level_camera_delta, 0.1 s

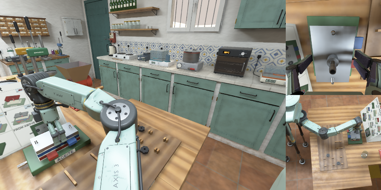R -383 412 458, 0 100 -1, 75 0 -66, 113. Base. Camera 1368, 0 43 90, 100 0 0

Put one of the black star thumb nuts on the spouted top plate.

R500498500500500500500 B500500500
